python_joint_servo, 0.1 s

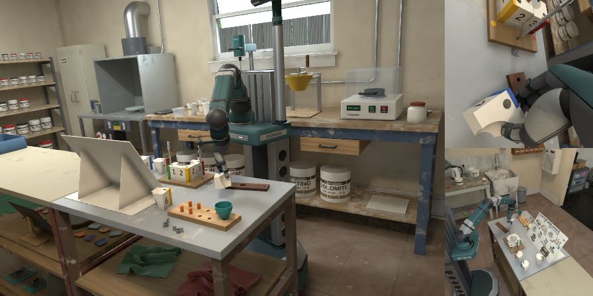R joints -44 54 63 87 156, 468 396 909, -5 30 -95, -42 -87 -25, 23, tips 15 27 124, 24 67 126, 7 63 125. Torso joints 612. Base. Camera 1182 1421 1346, -55 -79 -26, -81 58 -8
arm.servo_j([-0.771, 0.941, 1.097, 1.525, 2.715])
arm.gripper.move(0.023)
arm.move_thumb(0.015, 0.027, 0.124)
arm.move_index(0.024, 0.067, 0.126)
arm.move_middle(0.007, 0.063, 0.125)
torso.move(0.612)
base.move(0.000, 0.000, 0.000)

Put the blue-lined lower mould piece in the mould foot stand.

arm.servo_j([-0.739, 0.784, 1.280, 1.499, 2.712])
arm.gripper.move(0.008)
arm.move_thumb(0.018, 0.054, 0.115)
arm.move_index(0.022, 0.053, 0.122)
arm.move_middle(0.006, 0.051, 0.120)
